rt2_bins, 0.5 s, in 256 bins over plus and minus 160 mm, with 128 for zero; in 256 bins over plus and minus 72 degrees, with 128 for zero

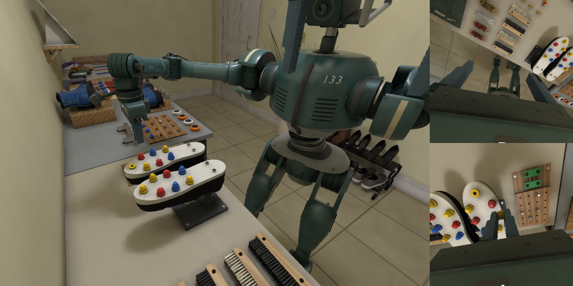R 477 -337 212, 0 1 -100, -26 -96 -1, 15. L 470 152 481, 0 0 -100, 0 -100 0, 110. Base. Camera 728 203 527, -63 -58 -52, -68 74 1

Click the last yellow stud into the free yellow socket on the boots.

0 169 157 118 128 128 128 255 128 128 128 128 128 128 0 128 128 128
